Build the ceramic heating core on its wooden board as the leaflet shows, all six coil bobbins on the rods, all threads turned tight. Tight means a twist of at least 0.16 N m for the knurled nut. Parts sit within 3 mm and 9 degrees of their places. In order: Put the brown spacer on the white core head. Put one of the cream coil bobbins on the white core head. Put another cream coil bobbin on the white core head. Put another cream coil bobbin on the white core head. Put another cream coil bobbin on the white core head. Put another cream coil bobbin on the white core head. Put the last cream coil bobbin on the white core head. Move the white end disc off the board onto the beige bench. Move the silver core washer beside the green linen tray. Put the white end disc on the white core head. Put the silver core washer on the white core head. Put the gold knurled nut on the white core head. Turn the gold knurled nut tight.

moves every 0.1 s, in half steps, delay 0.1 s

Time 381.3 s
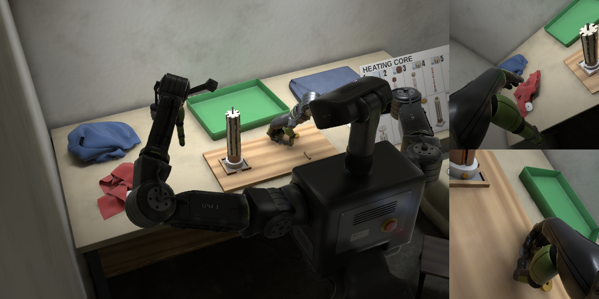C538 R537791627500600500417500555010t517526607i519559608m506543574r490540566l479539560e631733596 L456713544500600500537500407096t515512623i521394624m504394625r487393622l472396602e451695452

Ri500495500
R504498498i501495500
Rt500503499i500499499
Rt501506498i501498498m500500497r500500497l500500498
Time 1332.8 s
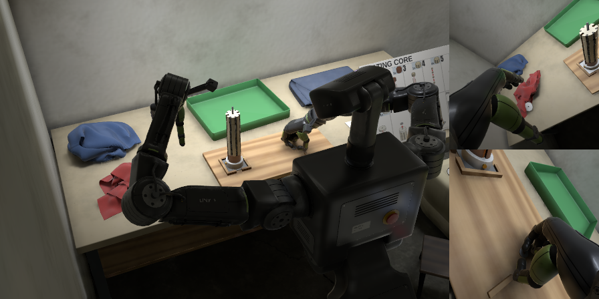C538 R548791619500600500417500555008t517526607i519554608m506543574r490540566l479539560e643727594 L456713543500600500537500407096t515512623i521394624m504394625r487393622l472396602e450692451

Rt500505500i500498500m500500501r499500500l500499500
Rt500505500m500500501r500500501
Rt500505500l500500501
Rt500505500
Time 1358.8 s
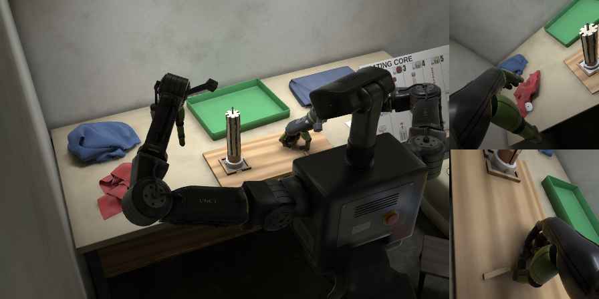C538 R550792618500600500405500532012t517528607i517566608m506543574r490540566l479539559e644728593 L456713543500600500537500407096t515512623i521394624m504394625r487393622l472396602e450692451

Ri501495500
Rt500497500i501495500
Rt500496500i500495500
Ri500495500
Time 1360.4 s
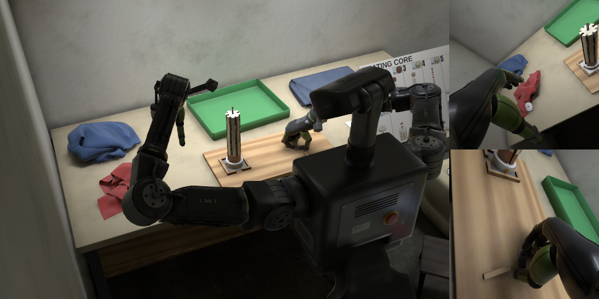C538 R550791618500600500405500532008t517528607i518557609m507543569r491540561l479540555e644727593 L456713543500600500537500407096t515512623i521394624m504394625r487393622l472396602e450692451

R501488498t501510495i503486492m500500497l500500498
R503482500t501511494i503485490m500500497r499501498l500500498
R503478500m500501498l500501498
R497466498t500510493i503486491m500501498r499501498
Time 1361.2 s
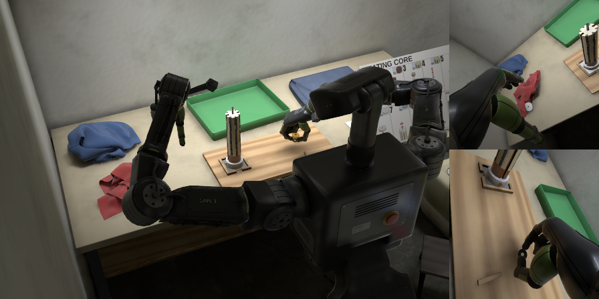C538 R546777617500600500406500535007t518529609i518557610m507544563r490542557l478541552e641720594 L456713544500600500537500407096t515512623i521394624m504394625r487393622l472396602e450692451

R440412483501512498500e441446509
R436414483500512500500e436450506
R434418482500512500500e433454503
R433420480502510501500e430452498
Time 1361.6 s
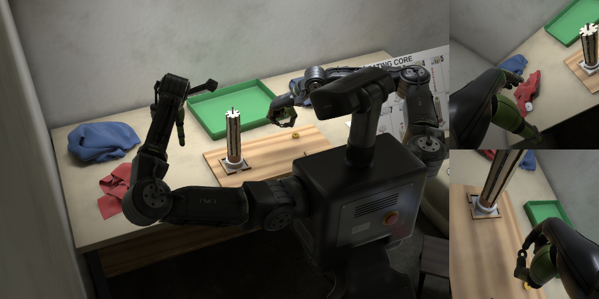C538 R534761615500600500409500542007t518529609i518557610m507545563r490542556l478542551e631712595 L456713543500600500537500407096t515512623i521394624m504394625r487393622l472396602e450692451

R431422479502510501500
R432424478500510500500
R429422478502510501500
R429428475502510501500
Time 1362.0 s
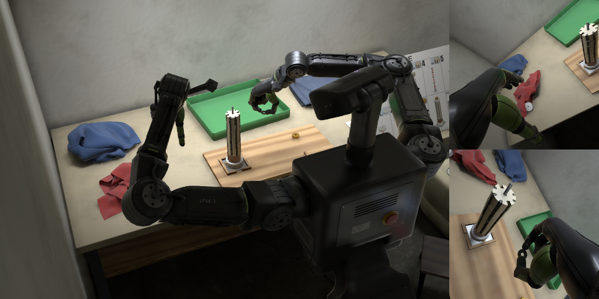C538 R516742610500600500413500550007t518529609i518557610m507545563r490542556l478542551e611700593 L456713543500600500537500407096t515512623i521394624m504394625r487393622l472396602e450692451

R430434474500508500500
R442446475500508500500
R458466476502506501500e452474475
R477482483502504501500
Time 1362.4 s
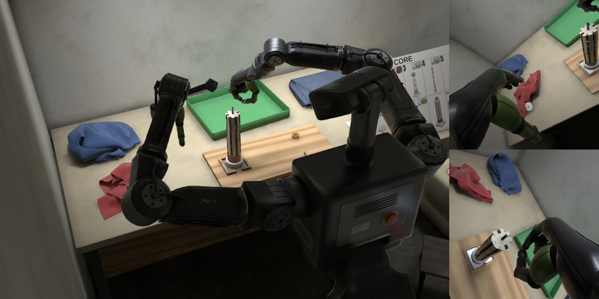C538 R501729605500600499417501555007t518529609i518557610m507545563r490542556l478542551e597693587 L456713543500600500537500407096t515512623i521394624m504394625r487393622l472396602e450692451

R493492492
hold
hold
Rt499510492r500501499
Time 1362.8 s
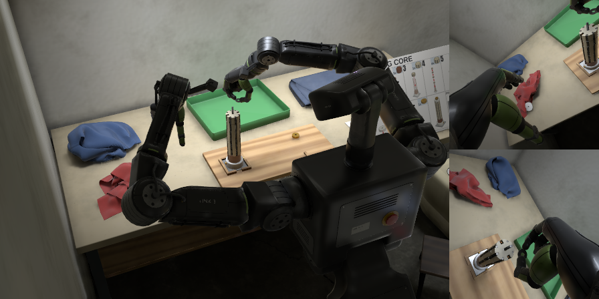C538 R499728603500600500417500556007t518529609i518557610m507545563r490542556l478542551e595692587 L456713543500600500537500407096t515512623i521394624m504394625r487393622l472396602e450692451

Lt505497501i500497499m500499500
Lt534476501i501487494m500492499r500497499
Lt557446489i503478488m500478495r499488496l498496497
Lt554419469i505468477m500465486r497475488l494493495
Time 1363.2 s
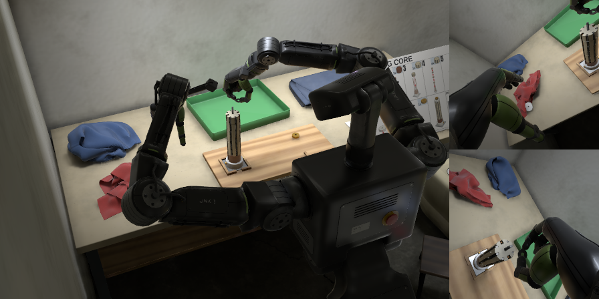C538 R499728603500600500417500556007t517529609i518557610m507545563r490543556l478542551e595692587 L456713543500600500537500407096t534501625i522388621m504389625r487392621l472396602e450692451

Lt517410453i505474479m500468483r496472484l491487489
Lt486432460i503485486m500479486r497480486l490484486
Li501494493m500489491r498489491l493488489
Lt489490495i499501501m500496497r499496496l497494494
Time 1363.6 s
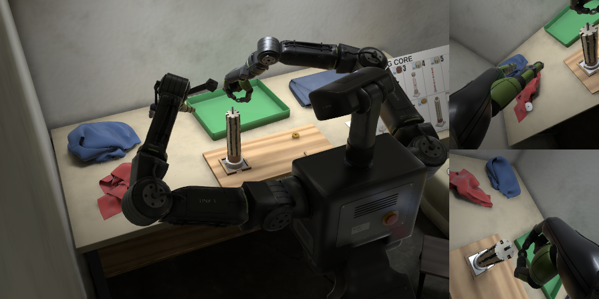C538 R499728603500600500417500556007t517529609i518557610m507545563r490543556l478542551e595692587 L456713543500600500537500407032t566404579i526361603m504353608r484362605l463383593e450692451

Lt496505505i494520515m500521513r500507505l499500499
Lt494520512i490553525m500570517r502544519l502522513
Lt483533511i493577519m501599484r505586501l510561511
Lt471543502i497566506m502581456r506587464l515577482
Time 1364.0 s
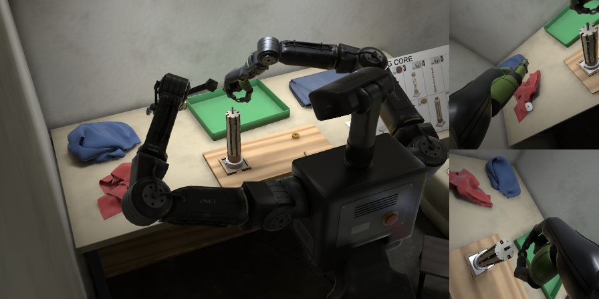C538 R499728603500600500417500556007t517529609i518557610m507545563r490543556l478542551e595692587 L456713543500600500537500407000t555410586i518398625m504396625r484385618l462392598e450692451

Lt470538496m502539452r505556446l513557460
Lt479526493i500509498m501508476
Lt491511496i500503499m501501493l504503483
Lt495503496i500504499r500500496l501500494
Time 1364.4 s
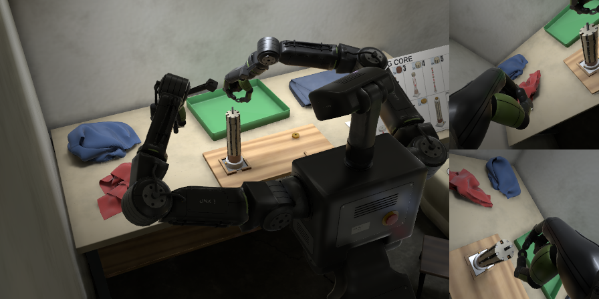C538 R499728603500600500417500556007t517529609i518557610m507545563r490543556l478542551e595692587 L456713543500600500537500407000t525454584i517448626m506456575r490460568l477461564e450692451

Lt497502498m500500499l500500496
L500498497t499501499
L492500497500498500500t499501498
L486502495503494500500e499508492
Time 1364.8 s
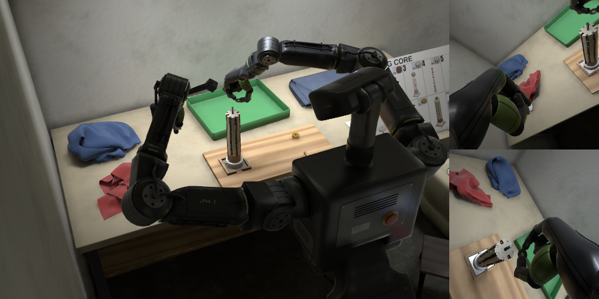C538 R499728603500600500417500556007t517529609i518557610m507545563r490543556l478542551e595692587 L455713543500600500537500407000t522456582i517452625m506456574r490460566l477461560e450692451

L480504493504492498500t499500499e499510487
L474506491504492498500e498516489
L467508491502490497500e497520488
R503496500 L464512488502490497500e497522488
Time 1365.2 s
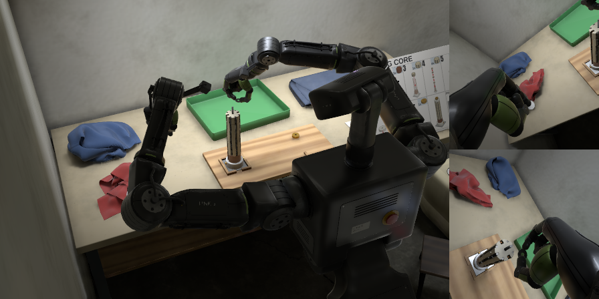C538 R499728603500600500417500556007t517529609i518557610m507545563r490543556l478542551e595692587 L451714542502600502541501409000t521456580i517452625m506456574r490460566l477461559e450694449

L461516489504488498500e498524486
L457520488504488498500e496528485
L455524487504488495500e495530486
L455528490504486495500e494534491
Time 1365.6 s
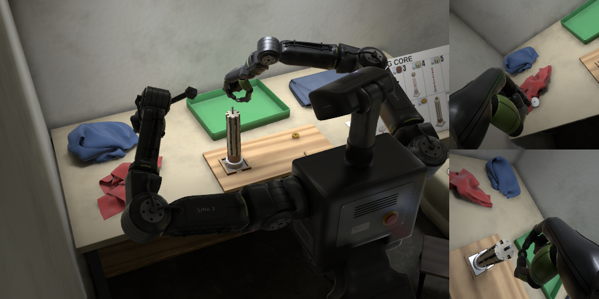C538 R499728603500600500417500556007t517529609i518557610m507545563r490543556l478542551e595692587 L440719540505600505550502413000t521456580i517452625m506456574r490460566l477461559e449701445

Rt498510491 L456534493502488497500e495536494
L458538494502490497500e492536497
L460540498501490496500e492538501
L463544503501490496500e491536506
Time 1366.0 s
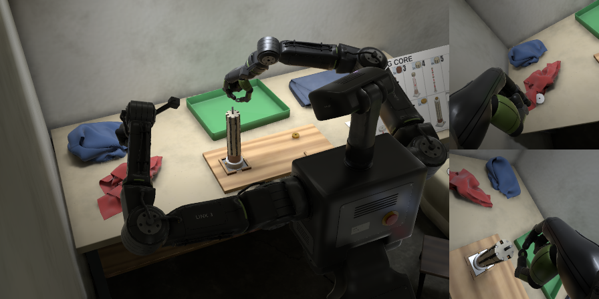C538 R499728603500600500417500556007t516530608i518558610m507545563r490543556l478542551e595692587 L431726538508599508557502418000t521456580i517452625m506456574r490460566l477461559e448707444

L466550505500492497500e491538509
L472546512498494499500e491532513
Rt501508493 L477552515e489534519
L480548520497498500500
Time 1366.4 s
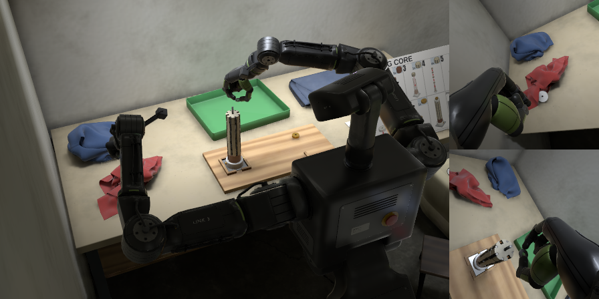C538 R499728603500600500417500556006t515531607i518559611m507545563r490543556l478542551e595693586 L423737540510599508561500421000t521456580i517452625m506456574r490460566l477461559e446715446

L482544524496498502500
L486542527495500504500e488518526
L490540527494502505500
L492534529494502508500
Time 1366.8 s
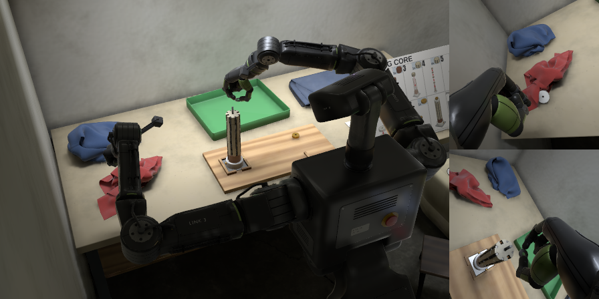C538 R499728603500600500417500556006t515531607i518559611m507545563r490543556l478542551e595692587 L419749546509599504562498421000t521456580i517452625m506456574r490460566l477461559e442722453

L494532528494502508500
L493524527493504510500
L494518525492504511500
L494514525493504512500
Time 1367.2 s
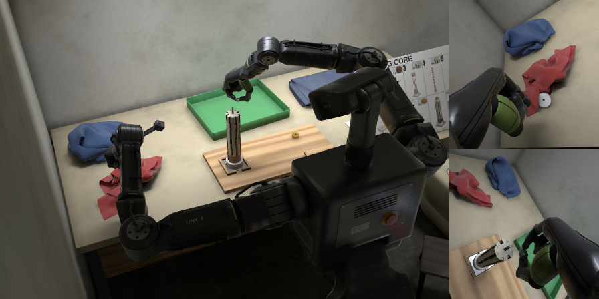C538 R499728603500600500417500556006t515531607i518559611m507545563r490543556l478542551e595692587 L416756552503600499560497420000t521456580i517452625m506456574r490460566l477461559e440731462

Rt502507494 L492512521493502512500e494484518
L493508517495502511500
L491502513496502512500e494466508
L493504512495504511500
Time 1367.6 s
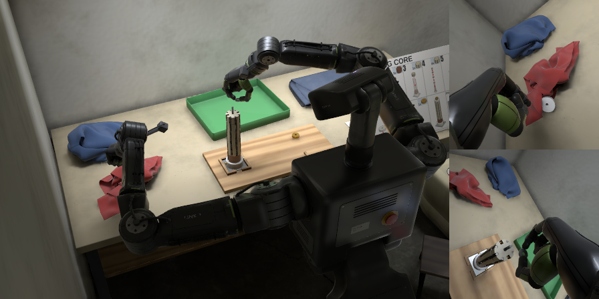C538 R499728603500600500417500556007t516531608i518559611m507545563r490543556l478542551e595692587 L414759556495600494558498419000t521456580i517452625m506456574r490460566l477461559e440727466

L491498509496502509500
L497502508496502509500
L496498505497500508500
L499498502498500506500
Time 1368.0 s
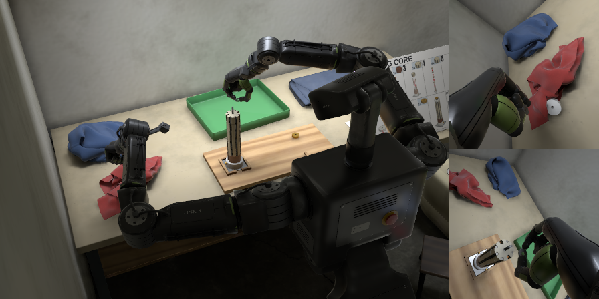C538 R499728603500600500417500556007t517531608i518559611m507545563r490543556l478542551e595692587 L412759558487599491557500418000t521456580i517452625m506456574r490460566l477461559e439727469

L500496500
hold
L503496500
hold
Ri503483489
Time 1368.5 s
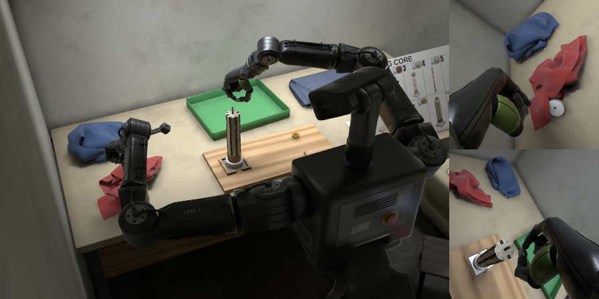C538 R499728603500600500417500556007t517531608i518559611m507545563r490543556l478542551e595692587 L411759559486598490557500418000t521456580i517452625m506456574r490460566l477461559e439727469

hold
hold
hold
L504494498
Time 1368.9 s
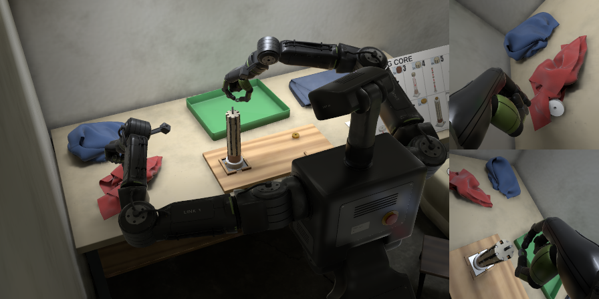C538 R499728603500600500417500556006t517531608i520558611m507545563r490543556l478542551e595692587 L411759559486598490557500418000t521456580i517452625m506456574r490460566l477461559e439727469

hold
L504496498
hold
hold
L504514498
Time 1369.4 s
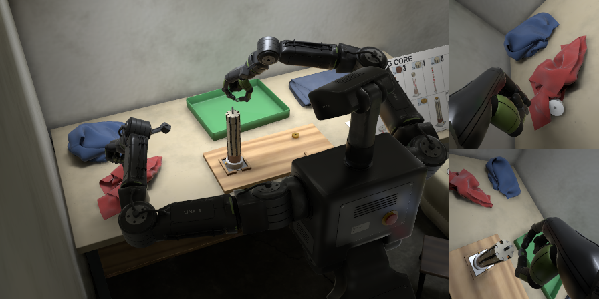C538 R499728603500600500417500556006t517531607i520558611m507545563r490543556l478542551e595692587 L411759559486598490557500418000t521456580i517452625m506456574r490460566l477461559e439727469

L504534495
L503550492
L504558491
L506562492
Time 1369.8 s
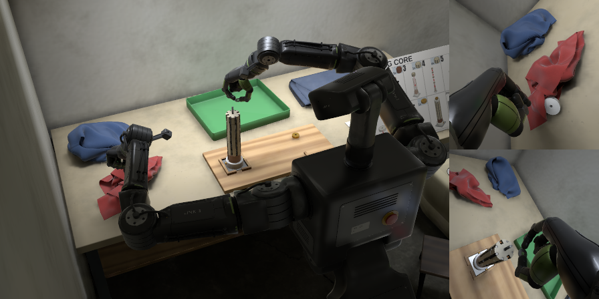C538 R499728603500600500417500556006t517531607i520558611m507545563r490543556l478542551e595692587 L412766558486598490557500418000t521456580i517452625m506456574r490460566l477461559e439728467

L505562494
L504554495
L501542498
L502530501
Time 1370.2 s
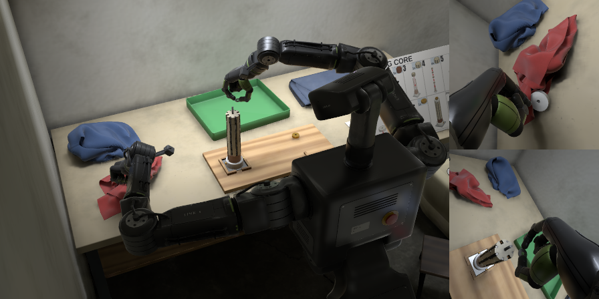C538 R499728603500600500417500556006t517531607i520558611m507545563r490543556l478542551e595692587 L412779557486598490557500418000t521456580i517452625m506456574r490460566l477461559e440730465

Rt501507495 L500520503
L500514503
L502512501
L504508501
